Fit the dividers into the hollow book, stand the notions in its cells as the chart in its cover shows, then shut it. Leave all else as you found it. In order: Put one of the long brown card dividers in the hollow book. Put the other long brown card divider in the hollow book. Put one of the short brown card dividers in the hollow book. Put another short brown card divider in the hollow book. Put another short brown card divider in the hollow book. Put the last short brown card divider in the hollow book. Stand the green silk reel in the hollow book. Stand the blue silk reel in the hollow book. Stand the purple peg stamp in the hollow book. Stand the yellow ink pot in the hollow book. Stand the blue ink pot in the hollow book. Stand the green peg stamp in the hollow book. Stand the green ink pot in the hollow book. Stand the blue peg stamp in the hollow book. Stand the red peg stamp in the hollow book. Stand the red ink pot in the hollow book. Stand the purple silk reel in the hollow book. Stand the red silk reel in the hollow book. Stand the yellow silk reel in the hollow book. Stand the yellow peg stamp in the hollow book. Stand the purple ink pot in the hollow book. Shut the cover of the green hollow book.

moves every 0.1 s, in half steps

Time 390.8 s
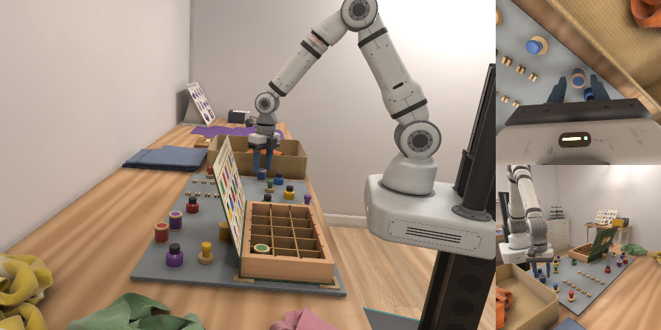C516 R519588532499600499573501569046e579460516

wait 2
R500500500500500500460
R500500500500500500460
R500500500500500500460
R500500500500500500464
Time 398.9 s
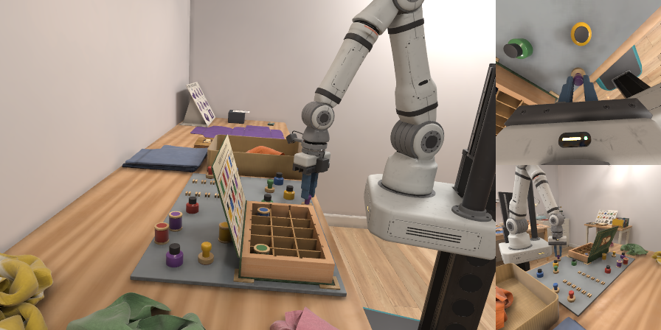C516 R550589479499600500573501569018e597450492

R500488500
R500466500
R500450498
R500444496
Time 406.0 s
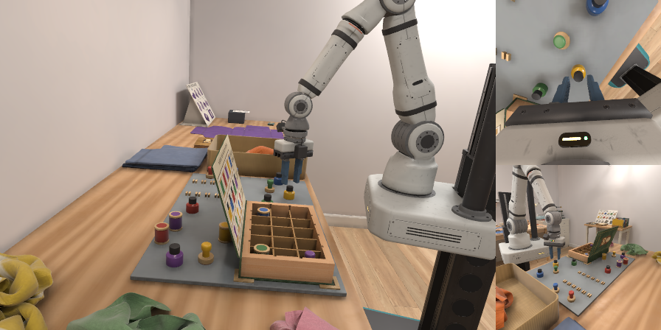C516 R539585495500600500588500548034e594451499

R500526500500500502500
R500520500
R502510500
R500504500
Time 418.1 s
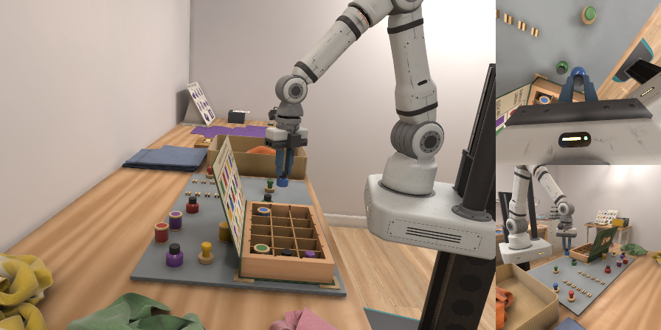C516 R531572475500600500588500548019e597450492

R492496390
R492498390
R492498392498502502500
R492498392
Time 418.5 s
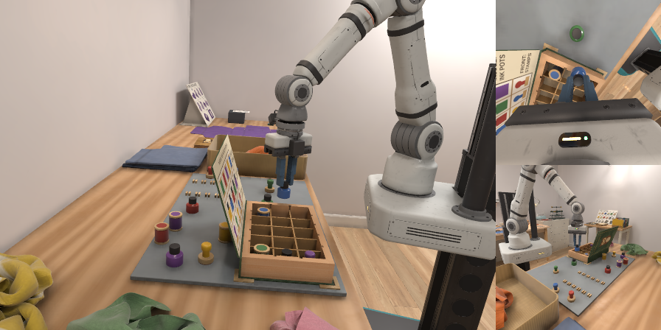C516 R530572452500600500588500547019e594453483

R492500392500500500500
R492502390
R492504392
R493506396
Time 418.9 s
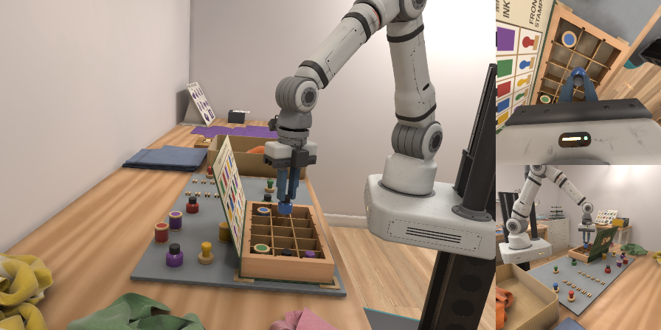C516 R529572429500600500588500547019e590458472

R493508400
R494512418
R495516444
R498514470
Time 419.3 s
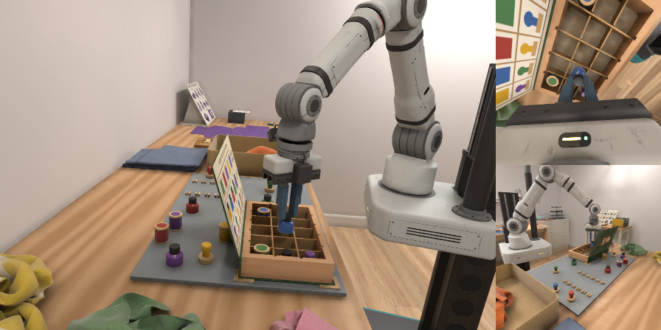C516 R528575411500600500588500547019e586464462

hold
hold
hold
hold
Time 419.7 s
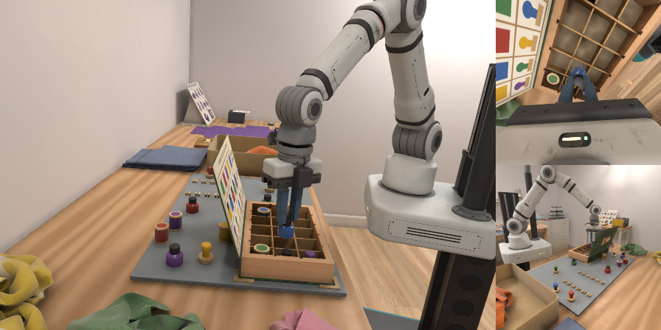C516 R528576410500600499588500547019e585464461

R500512500
R498524500
R498536500
R500542500
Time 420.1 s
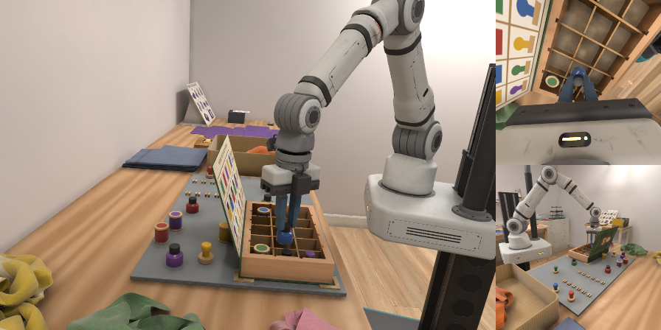C516 R527580410500600500588500547019e584466459

R502540502
R500532500
R500520500
R500512500
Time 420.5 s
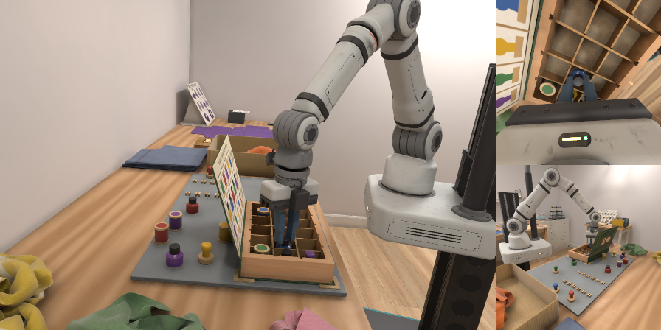C516 R527587410500600500588500547019e581469457

hold
hold
R500502500500500500510
R500502500500500500505
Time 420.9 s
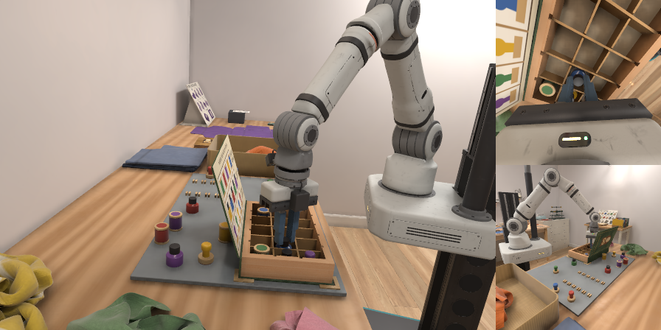C516 R527588410500600499588501547021e581469457

R500502500
hold
hold
hold
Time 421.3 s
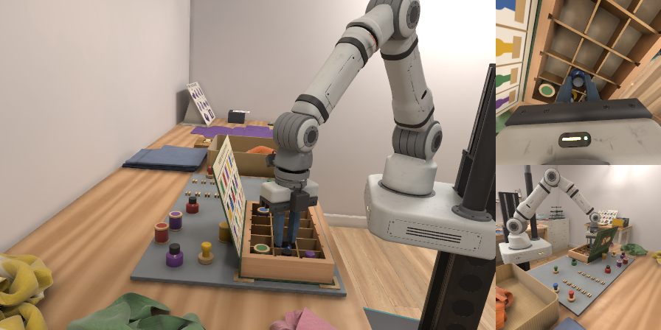C516 R527588410500600499588501547024e581469457

R500488500
R500472502
R499462522
R501468554
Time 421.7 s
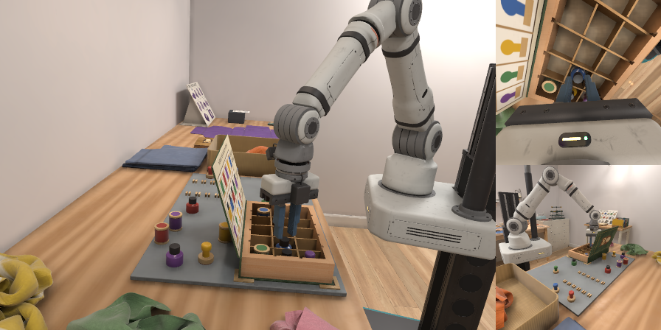C516 R527583411500600499588501547024e583467460

R500478582
R499488602
R498492610
R498494612
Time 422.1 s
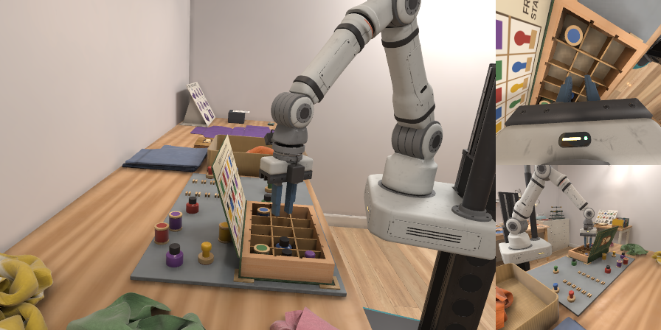C516 R527580432500600499588501547024e586460471

R500496612
R500496612
R500496612
R498498612
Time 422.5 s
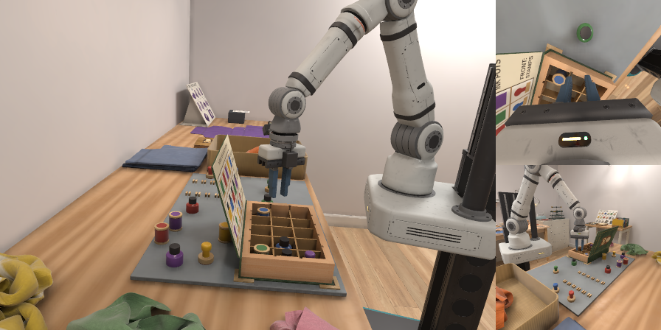C516 R526579456499600499588501547024e588455483

R498500612
R498500612
R498500612
R498500612
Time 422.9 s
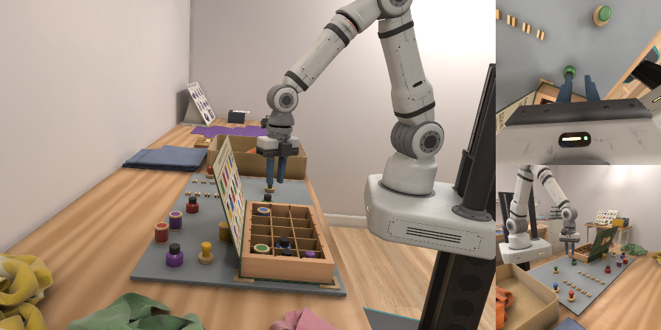C516 R525579480499600499588501547024e589453493

R498502610
R500504606
R499508588500500500500
R497512560
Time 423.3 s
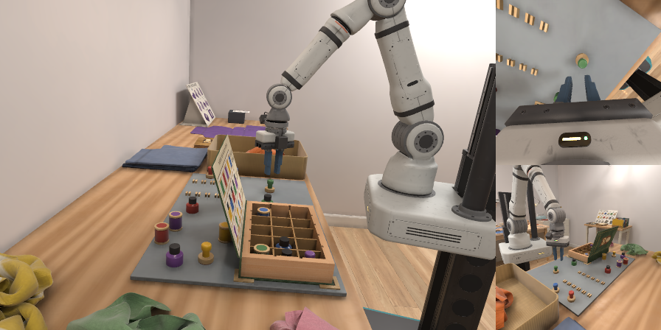C516 R525580503499600499588501547024e589453502

R498512532
hold
R500502502
hold
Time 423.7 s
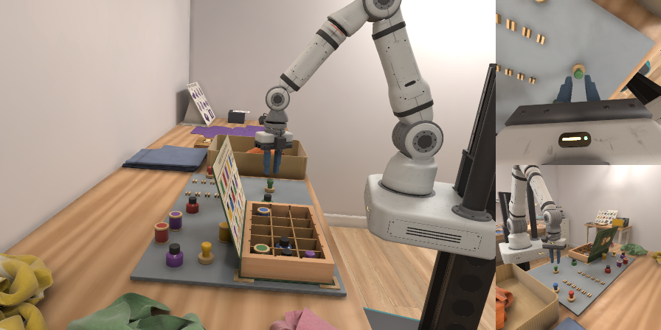C516 R525582507499600499588501547024e588454504

hold
R502508500500498500510
R502516500
R502524500
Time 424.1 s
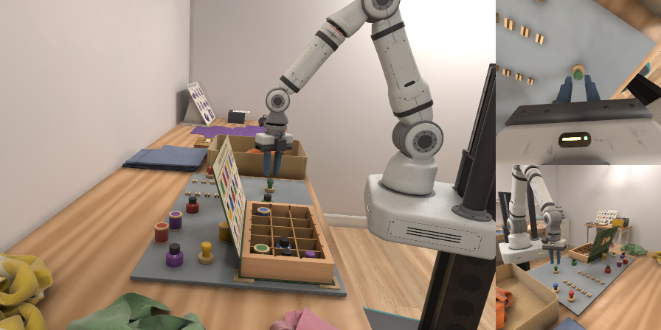C516 R525583507499600499588501548028e586454504

R500528500
R500524498
R500516500
hold
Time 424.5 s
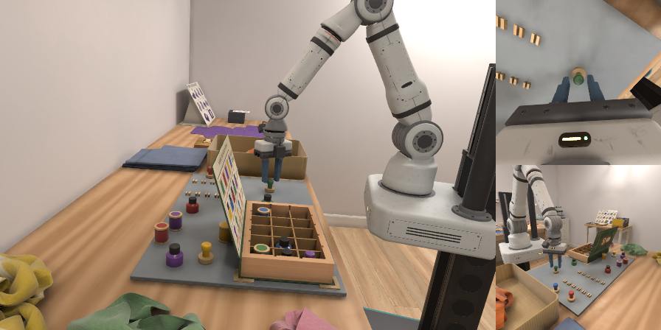C516 R525588507499600499588501548034e583456504

hold
R500500500
hold
R500500500500500500466
hold
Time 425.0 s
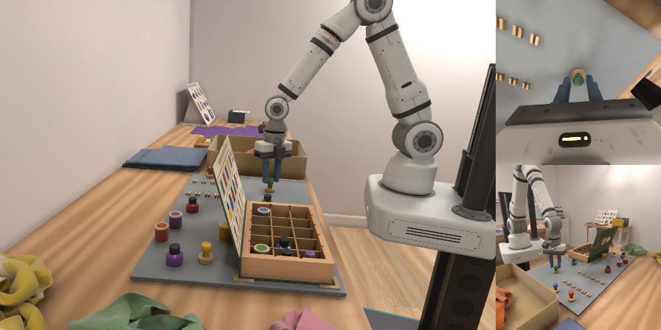C516 R525589507499600499588501548026e582456504

hold
hold
R500496500
R500476500
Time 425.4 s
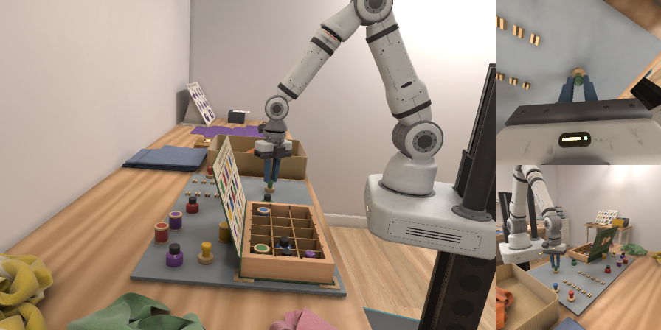C516 R525588507499600499588501548018e583456504

R500454498
R502444496
R503446488
R506458458
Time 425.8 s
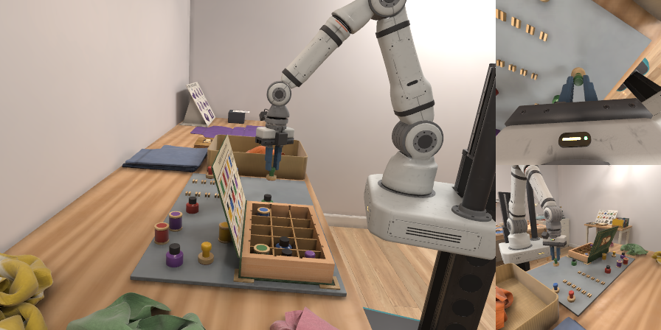C516 R525577505499600499588501548018e591452503

R510470423
R513482401
R514490393500502500500
R516494389
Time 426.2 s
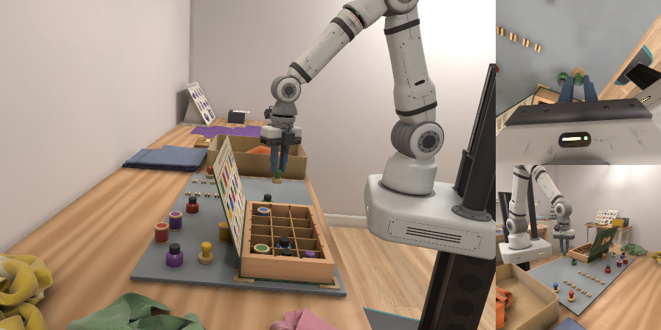C516 R528573483499600500588501547018e595451496

R516496389
R514496389
R514498387
R516498387
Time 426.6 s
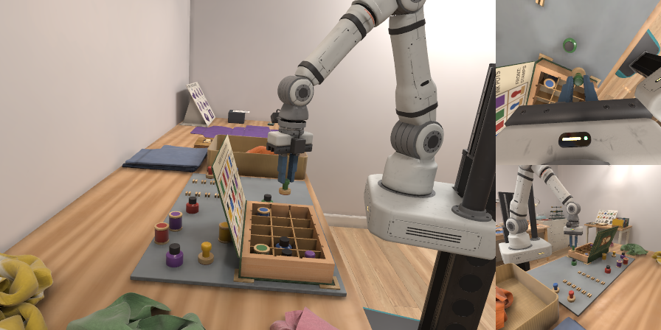C516 R532572459499600500588501547018e596451487

R516500387
R514500387
R514502387
R514502389
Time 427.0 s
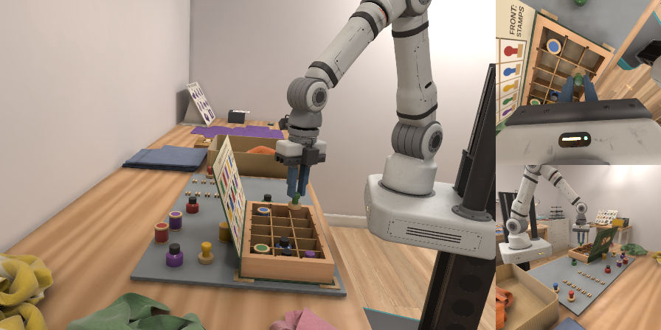C516 R536572435499600500588501547018e595454477

R514502389
R514504393500500500500
R513508401
R508514425
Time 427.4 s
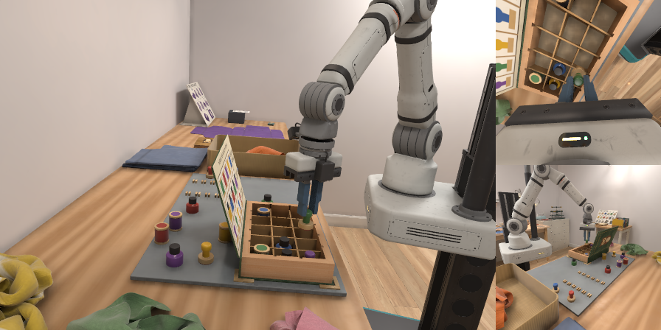C516 R539574413499600500588500547018e593458466

R506516456
R503512480
hold
hold
hold
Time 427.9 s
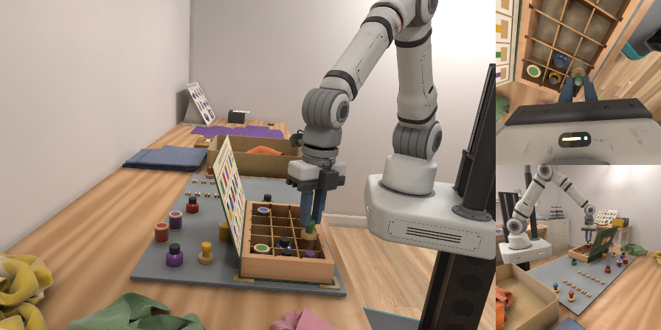C516 R539576409499600500588501547018e592460462

hold
R500508500
R500520500498500498500
R498534500
R498542500
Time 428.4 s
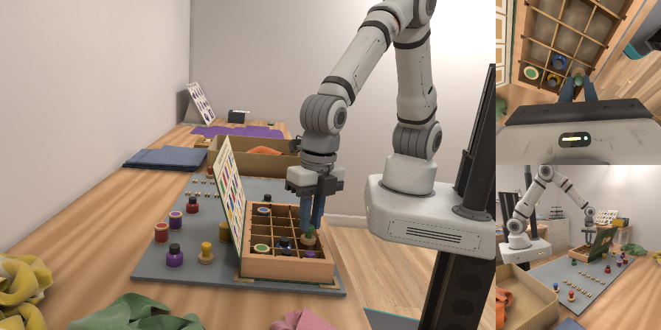C516 R539580409500600499588500547018e590462461

R500540502
R500532500
R500520500
R500512500
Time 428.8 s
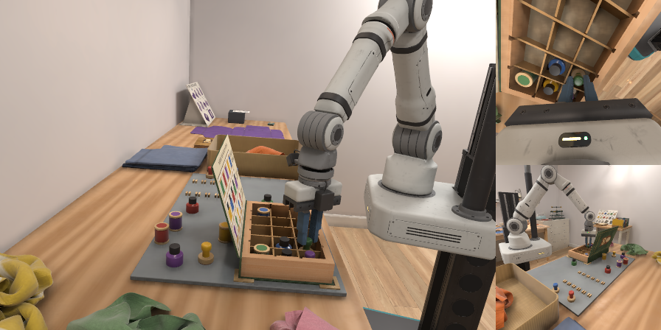C516 R539587409500600499588500547018e587465458

hold
hold
hold
R500498500500500500510
R500500500500500500506
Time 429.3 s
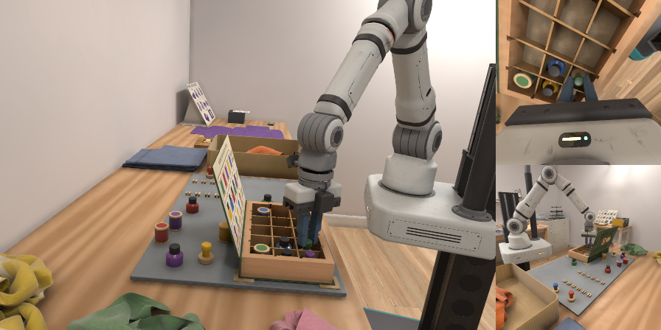C516 R539587409500600499588500547020e587465458

R500500500
hold
R500490502
R500472502
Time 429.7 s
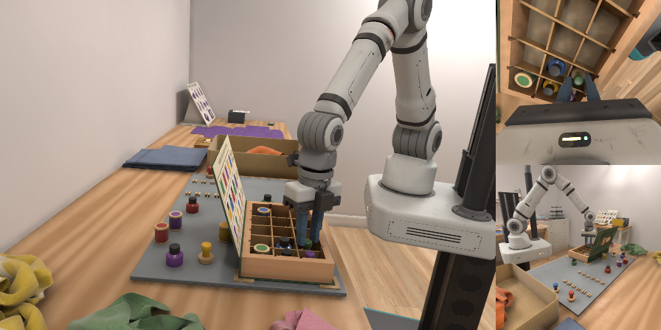C516 R539586409500600499588500547024e587465458

R495464516
R488470541
R482480567
R477488589
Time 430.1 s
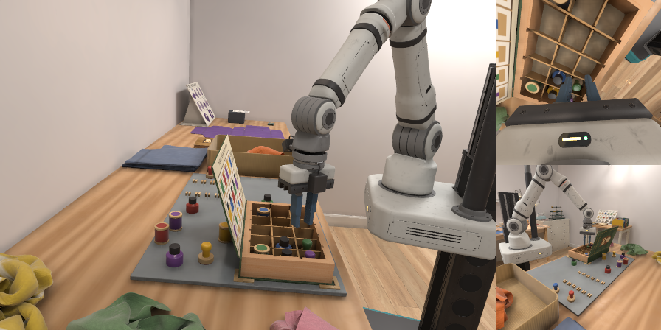C516 R536580420500600498588501547024e589461465

R473494600
R473496602
R473498602
R473498602
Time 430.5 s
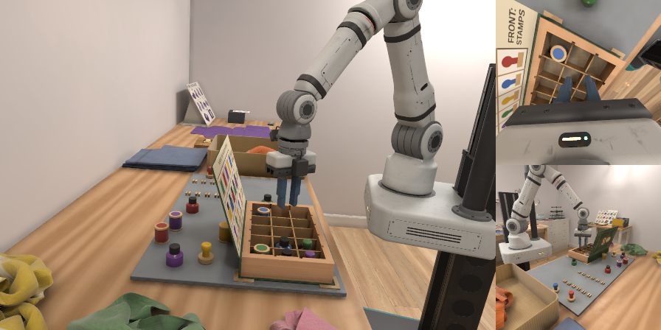C516 R530580442500600498588501547024e588457475

R471500602
R471500600502500502500
R473500598
R477502593
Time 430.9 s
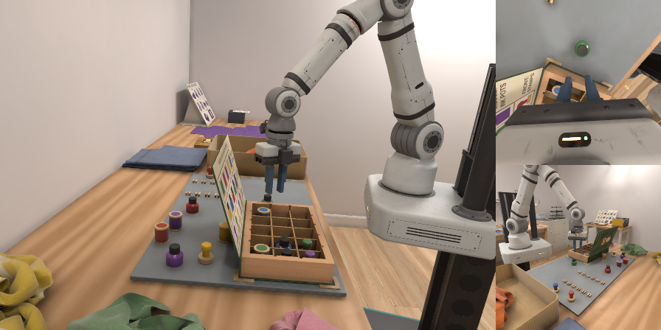C516 R524580463499600499588501547024e587456485

R480506575
R485510551
R491510526
R497506510
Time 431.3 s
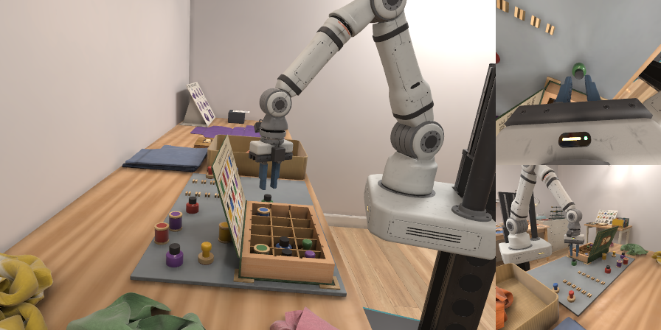C516 R521582473499600499588501547024e584456489

hold
hold
R502506498500500500510
R504516498
R504526500
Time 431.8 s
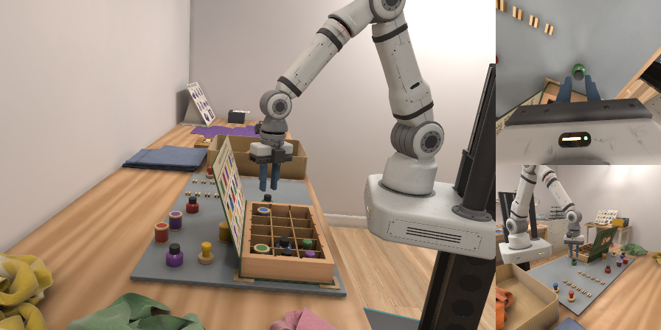C516 R521583473499600499588501547029e583457489

R502530500
R500524500
R500514500
hold
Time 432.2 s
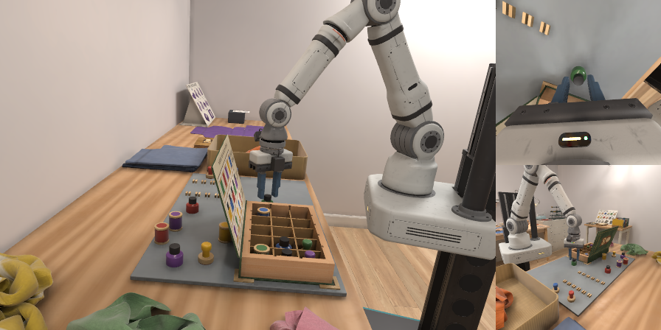C516 R521588473499600499588501547034e580459488

hold
R500500500
hold
R500500500500498500466
hold
R500500500500500500500
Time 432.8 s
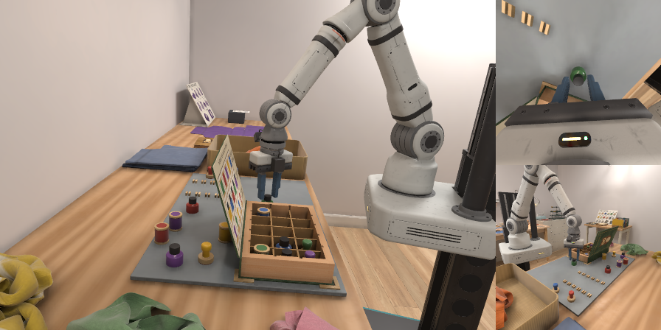C516 R521589473499600499588501548033e580459488

hold
hold
hold
R500496500
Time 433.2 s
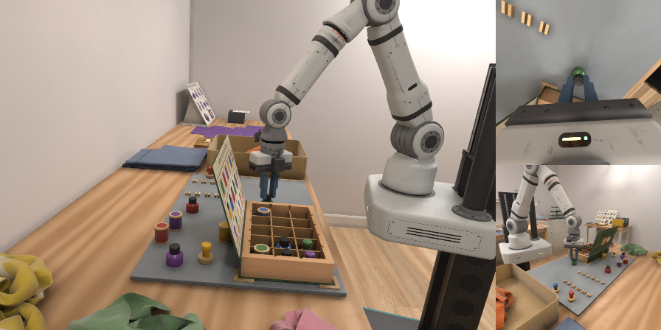C516 R521589473499600499588501548018e580459488

R500480500
R500460500
R502448500
R502448496
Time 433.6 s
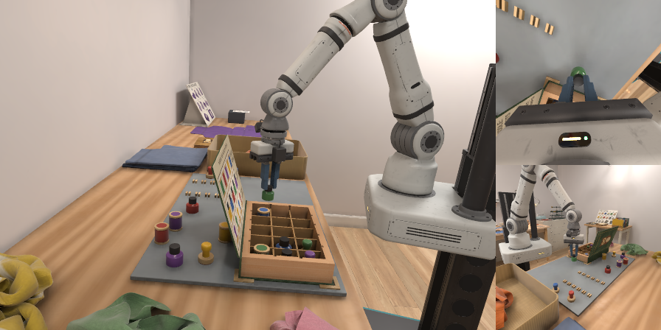C516 R521580473499600499588501548018e585456489

R505454476
R508462454
R510472427
R513482411
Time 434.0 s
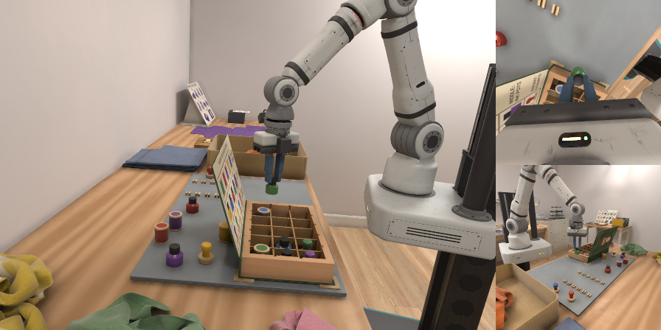C516 R523573461499600500588501548018e590454487

R515494403
R515500403
R515506409
R514508419
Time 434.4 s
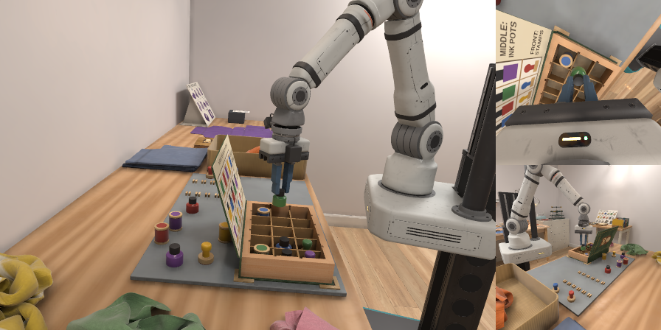C516 R527573441499600500588501548018e590455478

R509514441
R504516466
R501510486500502500500
R502502496
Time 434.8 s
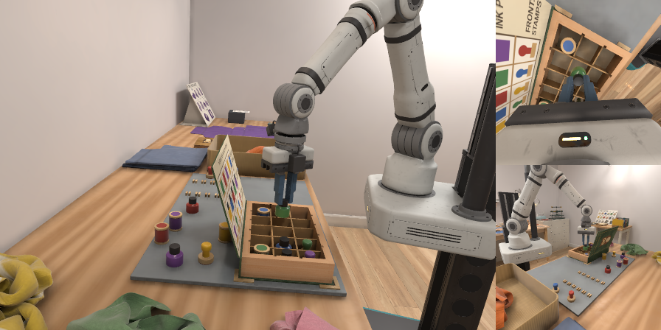C516 R528576434500600500588501547018e588458474

hold
hold
R500510500
R500522500500498500500
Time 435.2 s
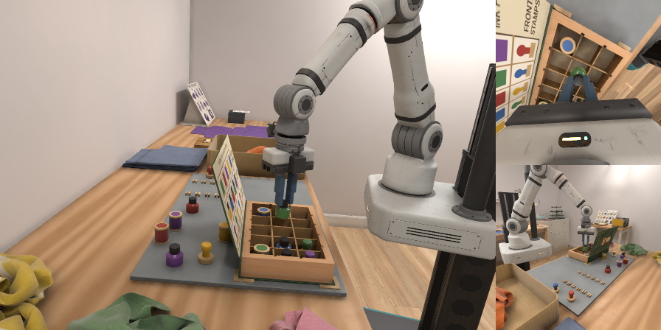C516 R528577434500600500588501547018e588458473

R500536500
R500544500
R500542500
R500532500
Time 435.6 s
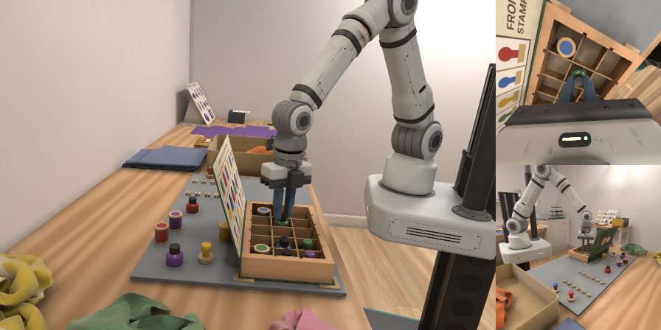C516 R528586434500600500588501548018e584461471

R500520502
R500510500
R500504500
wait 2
R500500500500500500510
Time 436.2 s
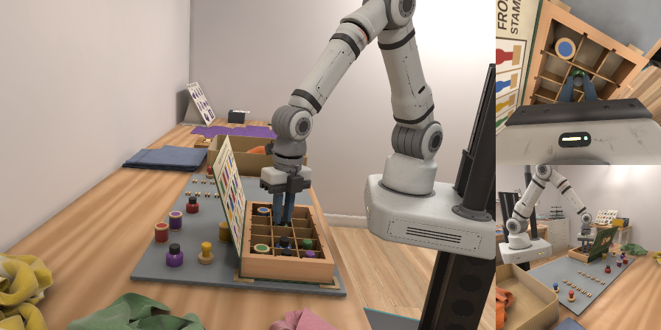C516 R528588434499600499588501548018e583462470

R500500500500500500506
hold
hold
R500490500
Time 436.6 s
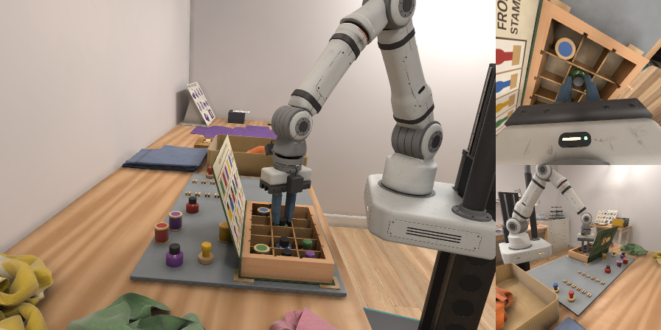C516 R528588434499600499588501548024e583462470

R500474502
R495464518
R486468547
R478480575
